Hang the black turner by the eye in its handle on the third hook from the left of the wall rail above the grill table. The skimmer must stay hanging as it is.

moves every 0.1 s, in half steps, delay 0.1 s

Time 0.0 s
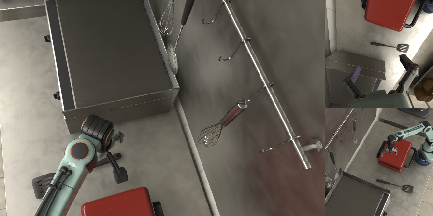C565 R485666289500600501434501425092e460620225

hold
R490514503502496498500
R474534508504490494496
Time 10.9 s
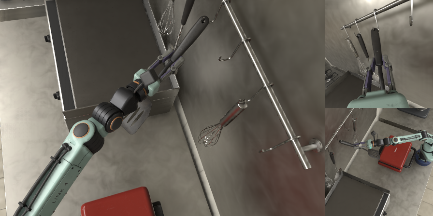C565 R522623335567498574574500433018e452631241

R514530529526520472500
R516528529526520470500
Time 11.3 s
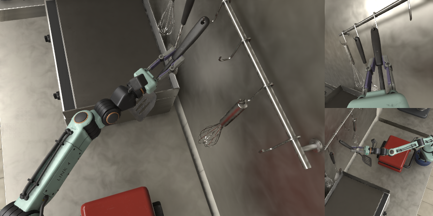C565 R524628340573475563565500424018e453644253

R525520525522510471500
R531514516521506475500
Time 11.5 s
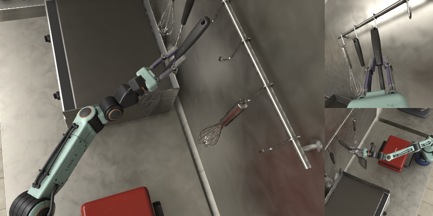C565 R526630343573464557562500421018e457654258

R538502504517504481500e571612522
R526500502513502485500e575602508
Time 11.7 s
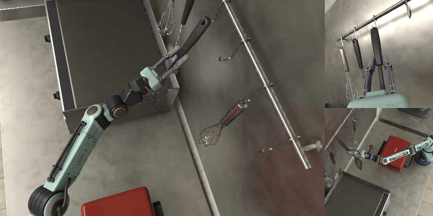C565 R528631344571455554561500420019e463664260

R504504506507500490500e560576499
R490504509e538544496
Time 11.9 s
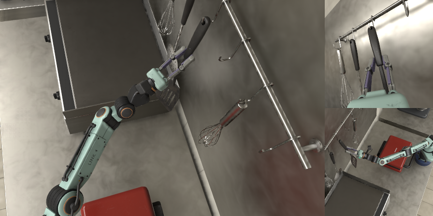C565 R531632344570451553560499420019e466669261

Re516516497
hold
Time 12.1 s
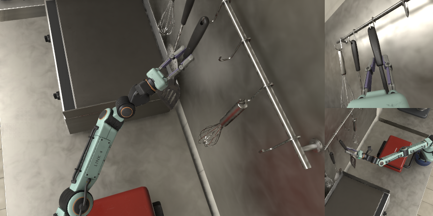C565 R530632345569449552560500420019e471674260

hold
hold
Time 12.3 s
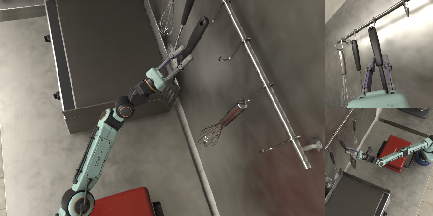C565 R530632345568449552560500420019e471674260

hold
hold
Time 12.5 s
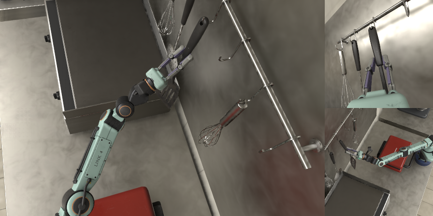C565 R530632345569449552560500420019e471674260

hold
hold
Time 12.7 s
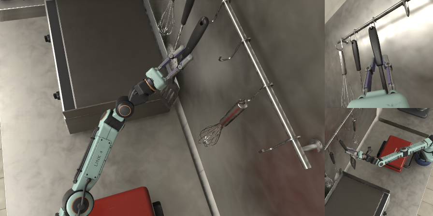C565 R530632345569449552560500420018e471674260

R498502502500498500527
hold
R500500502
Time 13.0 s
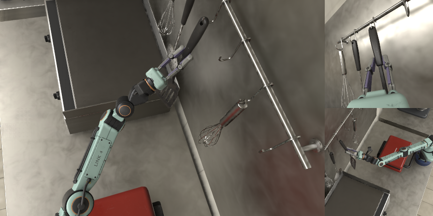C565 R530632345568449552560500420020e471674260

hold
hold
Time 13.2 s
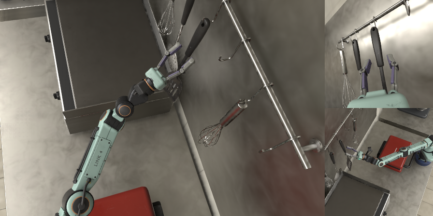C565 R530633345568449552561500421046e471674260

hold
R506490492502502500500e482484503
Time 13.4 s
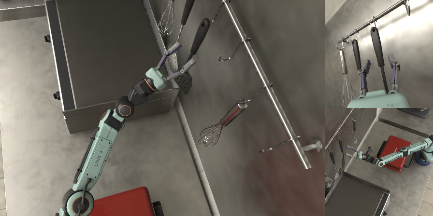C565 R530633345568449552561500421046e471674260

R497492486e448458507
R483500487500500500500e428440508
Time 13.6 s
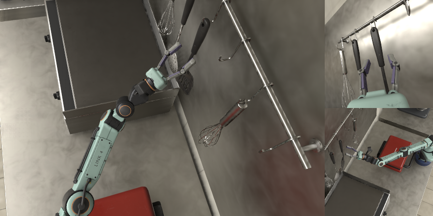C565 R530632345568448552561501420046e468672261

R471512490e426438504
R461514480496498500500e420428495
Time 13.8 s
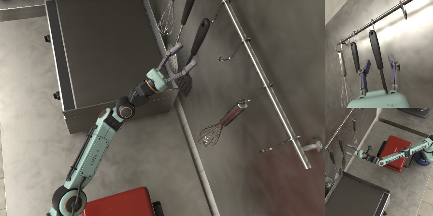C565 R530631344568448551561501420046e465669261

R456512463496496502500
R449510451494490504500
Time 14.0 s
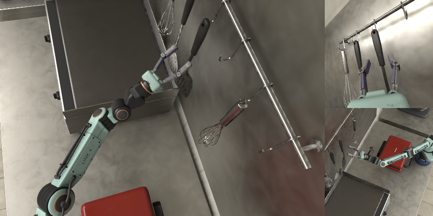C565 R526633342568449553561500421046e454659260

R451512447490482509500
R457514448487474513500
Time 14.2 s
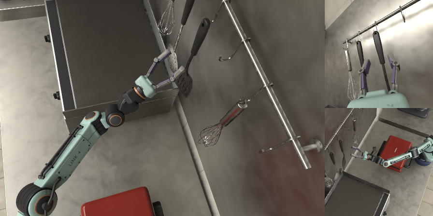C565 R522634339567450555563499422046e450655259

R461514448485470517500
R467516448487472517500
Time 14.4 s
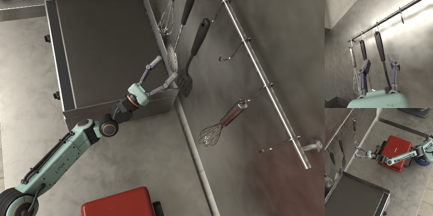C565 R518635334565454561568499427046e444646254

R471514450491480513500
R478512461494488508500
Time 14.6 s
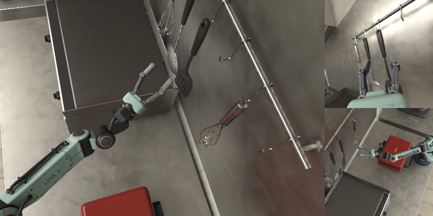C565 R514636329560461570576500435046e440636246

R487508479
hold
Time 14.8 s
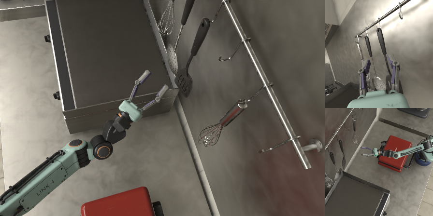C565 R512637326559463572578500437046e439634245

R500502498498500500500
hold
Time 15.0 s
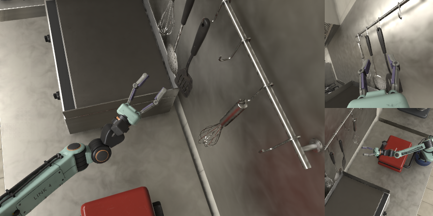C565 R512638325558464573578500438046e438633244

hold
hold
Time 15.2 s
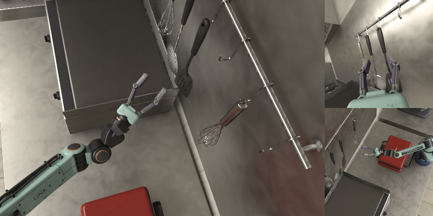C565 R512638325558464573578500438046e438633244

hold
hold
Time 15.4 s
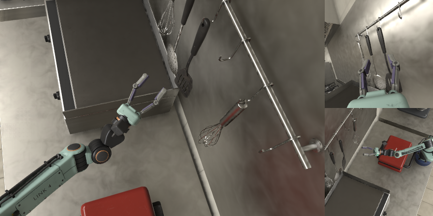C565 R512638325558465573578500438046e438633244

hold
hold
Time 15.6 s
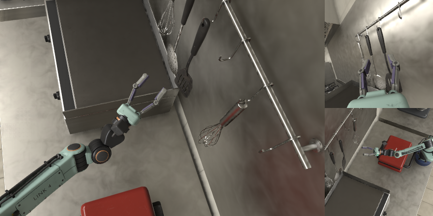C565 R512638325558465573578500438046e438633244

hold
hold
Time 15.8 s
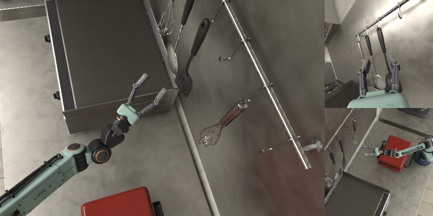C565 R512638325558464573578500437046e438633244

hold
hold
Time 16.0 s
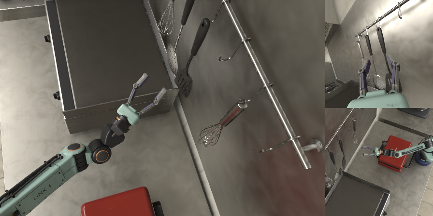C565 R512638325558464573578500437046e438633244

done
